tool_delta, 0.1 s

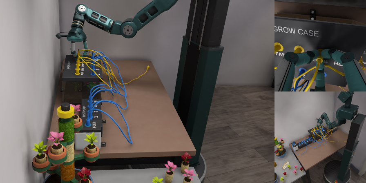R -266 583 1485, 8 99 -13, 29 10 95, 7, tips 0 -11 150, 9 5 150, -12 7 151. Base. Camera 1529, 4 45 89, 100 -8 0

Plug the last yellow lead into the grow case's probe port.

R498500500500500500493t500502497i493496494m509495493 B500500500
